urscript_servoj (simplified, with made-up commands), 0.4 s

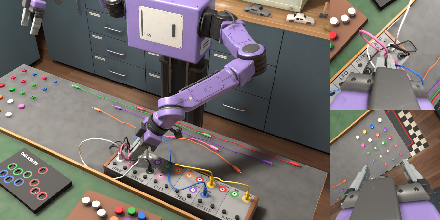R joints 66 117 136 128 66 102 -169, 354 -478 251, 39 -18 -90, -43 -90 0, 94. L joints 96 45 74 77 -47 -58 -19, 642 182 86, 31 -49 -82, -84 -54 0, 10. Torso joints 728. Base. Camera 1394 691 972, -70 -37 -62, -46 89 0
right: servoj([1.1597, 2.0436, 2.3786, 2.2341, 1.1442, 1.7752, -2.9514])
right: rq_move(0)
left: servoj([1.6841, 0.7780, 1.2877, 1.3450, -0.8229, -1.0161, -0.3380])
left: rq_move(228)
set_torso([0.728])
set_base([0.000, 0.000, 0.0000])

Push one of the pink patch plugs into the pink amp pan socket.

right: servoj([1.1592, 2.0428, 2.3797, 2.2341, 1.1437, 1.7760, -2.9511])
left: servoj([1.6901, 0.7437, 1.2730, 1.3505, -0.8411, -0.9881, -0.3074])
left: rq_move(255)
set_base([0.000, 0.000, 0.0001])
